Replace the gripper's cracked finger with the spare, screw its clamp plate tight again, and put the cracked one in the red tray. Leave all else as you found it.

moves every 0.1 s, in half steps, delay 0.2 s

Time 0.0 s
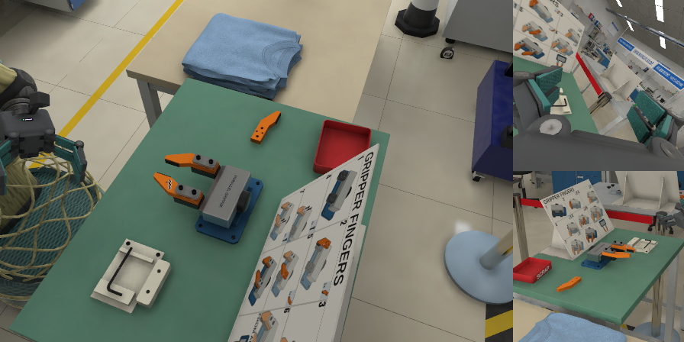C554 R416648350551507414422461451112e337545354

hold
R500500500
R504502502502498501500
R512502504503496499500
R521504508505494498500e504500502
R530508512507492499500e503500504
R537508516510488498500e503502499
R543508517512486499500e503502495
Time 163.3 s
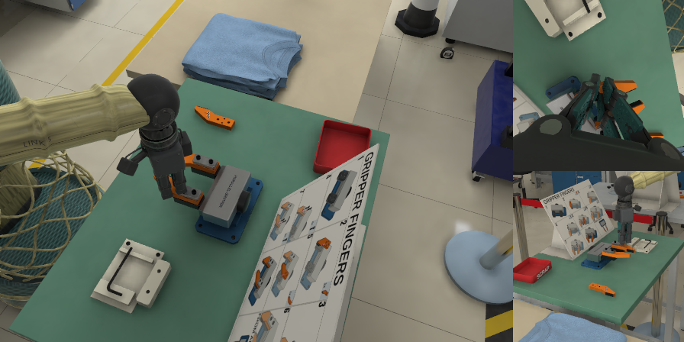C554 R464674366500600500477500597008e365590306

R506500514498612499500e498452548
R509500513499612497500e498450553
R512500513499612497500e500450558
R513500509499616497500e501452565
R517500506498620499500e503452571
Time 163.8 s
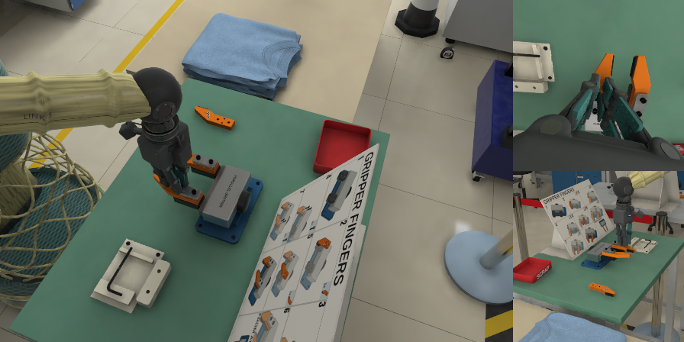C554 R465675370499600500571500571008e365578319

R518500504498622499500e505452576
R518500500498620499500e503454580
R517500497497620496500e501458583
R514500494496620498500e502462586
R513500493496612498500e504466582
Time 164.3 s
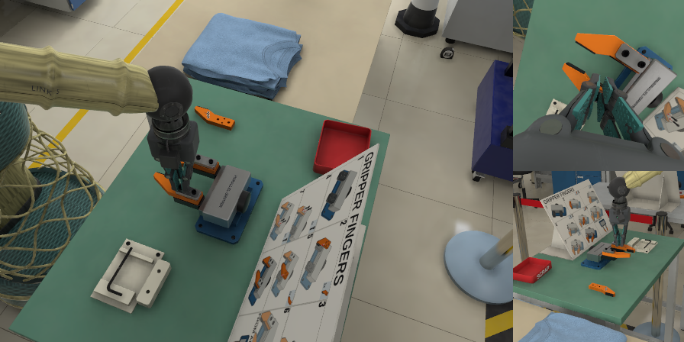C554 R469675371499600501595501468008e366566339

R508500493496580498500
R503500495498542499510
R498500499498502499508
R496500503498464499500
R492500507500422500500e498520445
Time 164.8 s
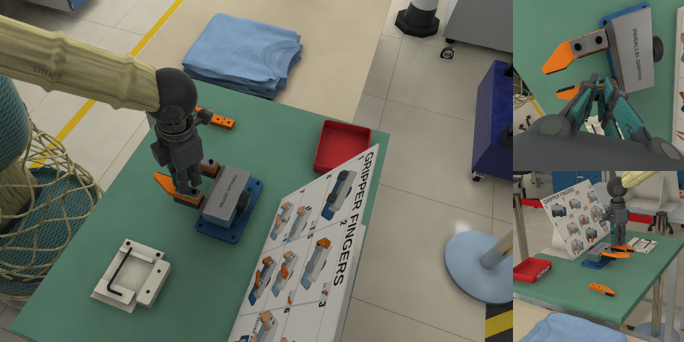C554 R471675370500600500561500421016e367561351

R489500508499392502500e495532420
R485500504500382500500e495538415
R484500501502380501500e496540418
R485498499501380503500e496542422
R487500496499380502500e497546425
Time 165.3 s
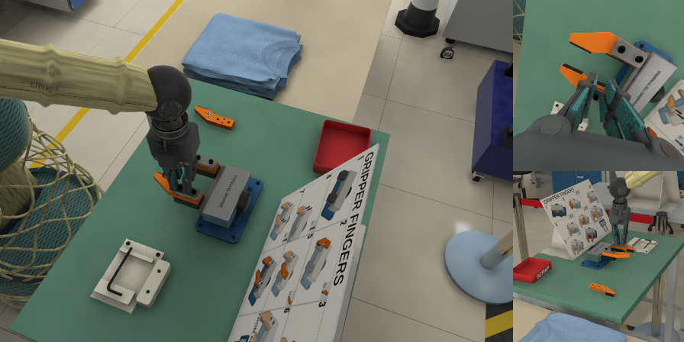C554 R468675371500600500600500502016e365569332

R487502494502384501500e497548429
R488500492502386501500e497550434
R492500489500390500500e500548442
R496500487499390502500e502548447
R498500486501392503500e503548453
